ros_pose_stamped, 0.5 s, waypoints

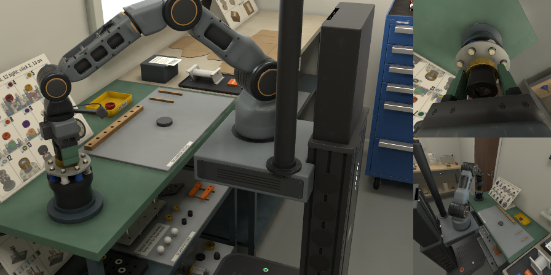R 430 393 985, 0 0 -100, -82 58 0, 58. Base. Camera -353 1289 1626, 36 -80 -47, -92 -39 -3
pose: {position: {x: 0.4296, y: 0.3930, z: 0.9848}, orientation: {x: -0.459, y: 0.888, z: 0.001, w: 0.001}}
gripper: {position: 0.0580}
base: {forward: 0.0000, left: 0.0000, turn_left: 0.000}

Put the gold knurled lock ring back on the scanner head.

pose: {position: {x: 0.4299, y: 0.3921, z: 0.9826}, orientation: {x: 0.079, y: 0.997, z: 0.000, w: 0.001}}
gripper: {position: 0.0448}
